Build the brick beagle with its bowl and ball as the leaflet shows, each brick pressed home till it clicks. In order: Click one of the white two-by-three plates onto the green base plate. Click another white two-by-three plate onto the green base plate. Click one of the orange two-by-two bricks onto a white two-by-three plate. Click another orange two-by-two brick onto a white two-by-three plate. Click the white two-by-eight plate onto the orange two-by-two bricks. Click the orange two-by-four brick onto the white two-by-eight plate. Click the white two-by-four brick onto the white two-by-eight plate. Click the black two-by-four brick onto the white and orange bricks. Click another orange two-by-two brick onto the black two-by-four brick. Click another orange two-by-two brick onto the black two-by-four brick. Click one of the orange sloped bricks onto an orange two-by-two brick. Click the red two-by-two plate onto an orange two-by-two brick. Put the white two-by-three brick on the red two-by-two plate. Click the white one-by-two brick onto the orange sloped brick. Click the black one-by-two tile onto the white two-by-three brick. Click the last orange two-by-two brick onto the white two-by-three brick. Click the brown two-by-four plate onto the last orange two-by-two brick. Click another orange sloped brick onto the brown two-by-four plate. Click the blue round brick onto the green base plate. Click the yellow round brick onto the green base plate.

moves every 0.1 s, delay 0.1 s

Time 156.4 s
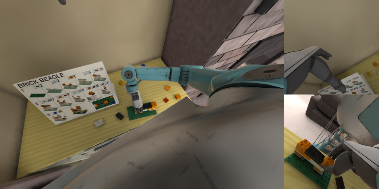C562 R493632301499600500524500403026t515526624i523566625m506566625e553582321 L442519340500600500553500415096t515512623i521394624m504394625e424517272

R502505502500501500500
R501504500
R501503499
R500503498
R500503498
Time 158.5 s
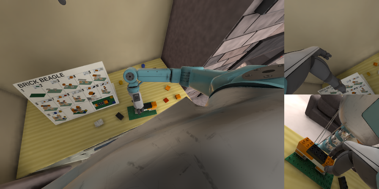C562 R494636301499600499523500403026t515525624i524566625m506566625e554583320 L442519340500600500553500415096t515512623i521394624m504394625e424517273

Rt500501500i500499500m500499500
R500500500t500499500i500501500m500501500
R500498500t500499500i500502500m500502500
R500493501t500499500i500502500m500502500
R500487501t500498500i500503500m500503500
R500480502500502500500t500493500i500508500m500508500
R499478505500507500500t500489500i500513500m500513500
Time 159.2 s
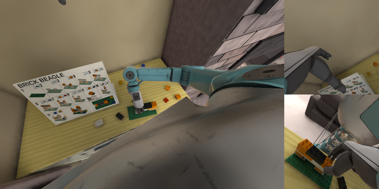C562 R494633301499600499523500403032t515522625i524569625m506569625e555582321 L442519340500600500553500415096t515512623i521394624m504394625e424517272

R498483511500515500500
R497491517500523500500i499507500m500507500
R496496519500527500500
R496499520500528500500
R496501521500528500500
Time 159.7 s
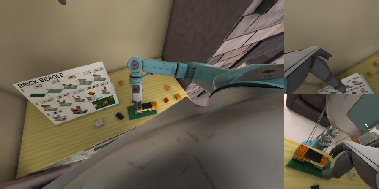C562 R493625308499600500491500400055t515512625i524582625m507582625e561579322 L442519340500600500553500415096t515512623i521394624m504394625e424517272

R496502521500528500500
R496502521500529500500
R496503521500529500500
R496503521500528500500
R496504521500528500500
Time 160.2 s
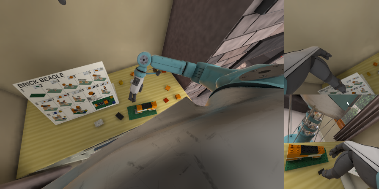C562 R491626319500600500442500419056t515511625i524582625m507582625e569579320 L442519340500600500553500415096t515512623i521394624m504394625e424517272

R496504520500528500500
R496504520501529501500
R496504521501529500500
R496504521500528500500
R496504521500528500500
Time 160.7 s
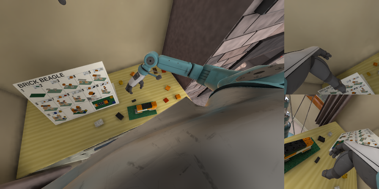C562 R488628330500600500408500460056t515511625i523582625m507582625e575580317 L442519340500600500553500415096t515512623i521394624m504394625e424517272

R496504520500528500500
R496503520500529501500
R496504520500529500500
R496504520501529500500
R496504521501528500500
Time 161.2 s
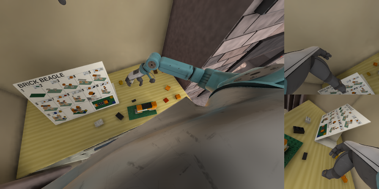C562 R486630342500600499401500512056t515511625i523582625m507582625e576583313 L442519340500600500553500415096t515512623i521394624m504394625e424517272

R495504521500528500500
R496504520500529500500
R496504520500529500500
R496504521500529500500
R496504521501529500500
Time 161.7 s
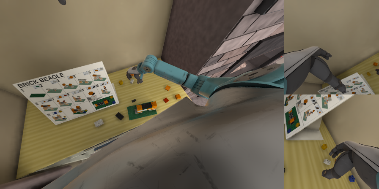C562 R484633353499600499421500561056t515511625i523582625m507582625e569589308 L442519340500600500553500415096t515512623i521394624m504394625e424517272

R496504521501529500500
R496504520500528499500
R495504520500528499500
R495504521501529500500
R496504521501529500500
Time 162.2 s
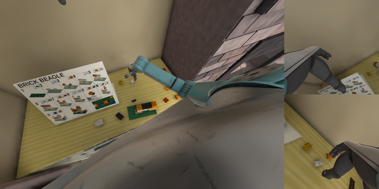C562 R482635365499600499469501595056t515511625i523582625m507582625e550595304 L442519340500600500553500415096t515512623i521394624m504394625e424517272

R496503521500528500500e466494504
R495504520500528499500e468488512
R495504520500528499500e467485514
R496504521500528500500e464483511
R496503519501526500500e464481509
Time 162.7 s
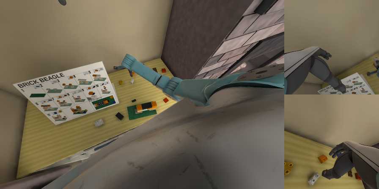C562 R480637375500600499516501599056t515511625i523582625m507582625e536591308 L442519340500600500553500415096t515512623i521394624m504394625e424517272

R496504516501522500500
R498507511500515500500
R499508506500508500500
R500507502500503500500
R500504500
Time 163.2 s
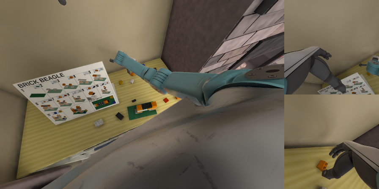C562 R478640383499600500549501587056t515511625i523582625m507582625e521582312 L442519340500600500553500415096t515512623i521394624m504394625e424517272

hold
R500501500
hold
hold
hold
R501506500t501507500i500495500m500495500
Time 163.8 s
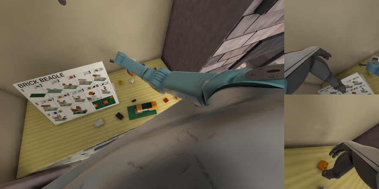C562 R478641383499600500549501587056t515511625i523582625m507582625e520581312 L442519340500600500553500415096t515512623i521394624m504394625e424517272

R501513499
R501515499i500495500m500495500
R500515500500499500500t500504500i500495500m500495500
R500513500t500504500i500495500m500495500
R500509500i500495500m500495500
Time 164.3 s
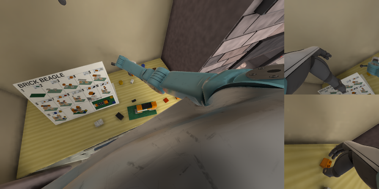C562 R478648383500600499548501587042t515519625i523575625m506575626e519581312 L442519340500600500553500415096t515512623i521394624m504394625e424517272

R500506500t500504500i500495500m500495500
Rt500504500i500495500m500495500
R500502500t500504500i500495500m500495500
Rt500505500i500495500m500494500
Rt499500500i500495500m500494500
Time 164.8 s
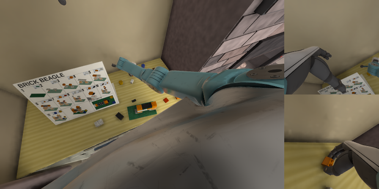C562 R478650383499600500548501587030t515523625i524568626m506568626e517580312 L442519340500600500553500415096t515512623i521394624m504394625e424517272

Rt500510498i500496499m500496498
Rt502522494i499492497m499492496
Rt503531489i498488496m499489494
R500499500t503529490m499488495
R500495500t503529490i498485496m500486495
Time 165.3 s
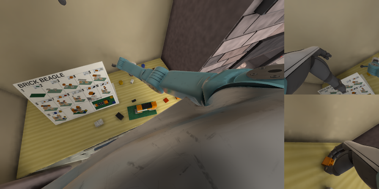C562 R478650383499600500548501587026t516526624i523567625m506567625e517580312 L442519340500600500553500415096t515512623i521394624m504394625e424517272

R500490500
R500488500t502528490
R501489500
R501494500
hold
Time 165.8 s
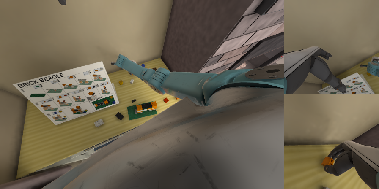C562 R479645383499600500548501587026t515526624i523567626m507567625e520582312 L442519340500600500553500415096t515512623i521394624m504394625e424517272

hold
R499499500
R499493500e497494498 L500494499e501495499
R500485501501500500500e494484495 L501485499e504487498
R500478500e493476493 L501477498e508481497
R500475499e494474494 L501475499e510480498
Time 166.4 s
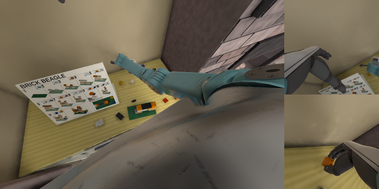C562 R478644384499600500549500587026t515526624i523567626m507567625e518582312 L442518341500600500553500415096t515512623i521394624m504394625e424518273

R501476500e495475495 L500476500e511481499
R500479500e494473496 L500480502e510484499
R500487499e492468499 L499487502e507489499
Re493479501
hold
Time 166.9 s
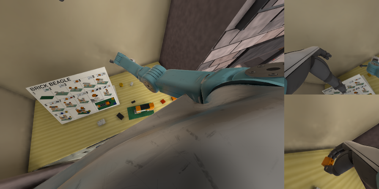C562 R476645387499600500548500587026t515526624i523567626m507567625e513579313 L440519344500600500553500415096t515512623i521394624m504394625e427520275

L499502501
R500499501500500500500
hold
R501499499
R503499496500499500500
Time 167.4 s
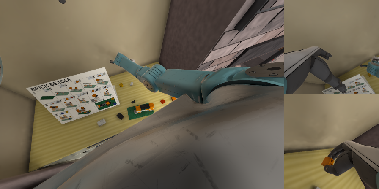C562 R476646386500600500548500588026t515526624i523567626m507567625e512577312 L440520344500600500553500415096t515512623i521394624m504394625e427520275

R507499490500497500500
R511498479500494500500e530534481
R516497469500491500500e540538476
R521496459500489500500t504528490m499485494e552536477
R524495452500487500500e558530476
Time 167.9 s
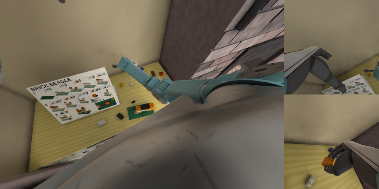C562 R482644376499600501539500592026t515526624i523567626m507567625e524590304 L440519344500600500553500415096t515512623i521394624m504394625e428520275

R527495447499485500500e558524472
R528494445499484500500e556518469
R529494444499484499500e555511468
R529495444499485499500e554505469
R529494445499485500500e554498470
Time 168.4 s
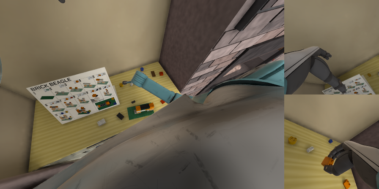C562 R497641347500600500512500599026t516526624i523567626m507566625e555602289 L440519344500600500553500415096t515512623i521394624m504394625e428520275

R529495445499484500500e555492472
R528495447500485500500e553487474
R526496450500486500500e549483477
R522498458499488499500e540482482
R517502467499491499500e531483487
